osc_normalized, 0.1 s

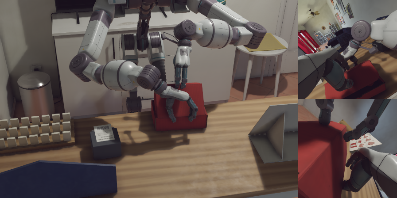R 839 16 861, 22 13 -97, 17 97 17, 54, tips 20 21 153, 30 95 155, 6 96 154. L 711 25 970, 14 -13 -98, -98 10 -15, 38, tips 21 -28 153, 30 -87 154, 6 -87 155. Base. Camera 2258 -397 1902, -83 15 -54, 18 98 0

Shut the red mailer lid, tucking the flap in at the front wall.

[0.000, 0.000, 0.000, 0.000, 0.000, 0.000, 0.07, 0.006, -0.001, 0.000, 0.000, 0.000, 0.000, 0.000, 0.000, 0.000, -0.012, 0.000, -0.026, -0.005, -0.151, 0.008, 0.37, 0.000, 0.000, 0.000, 0.000, 0.000, 0.000, 0.000, 0.000, 0.000, 0.000, 0.000, 0.000]
